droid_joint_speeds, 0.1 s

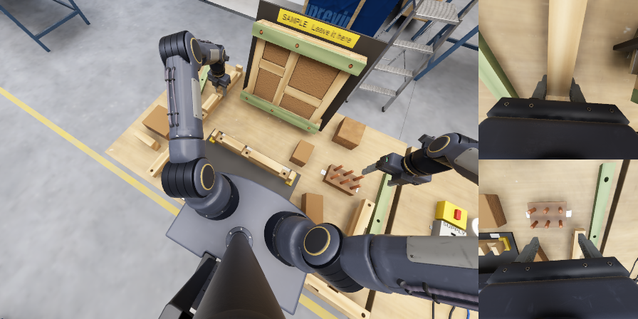R joints 9 14 -9 113 -22 49 -3, 383 -339 193, 0 0 -100, 0 -100 0, 79. L joints 23 60 -4 58 -18 55 -19, 581 431 36, 0 0 -100, -6 -100 0, 38. Torso joints 587. Base. Head 28 69. Camera 23 26 754, 32 17 -93, 46 -89 0

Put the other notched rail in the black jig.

[0.00, 0.00, 0.00, 0.00, 0.00, 0.00, 0.00, 0.28, -0.04, -0.14, 0.00, 0.05, 0.00, 0.10, 0.00, 0.75, 0.000, 0.000, 0.000, 0.00, 0.00, 0.00]
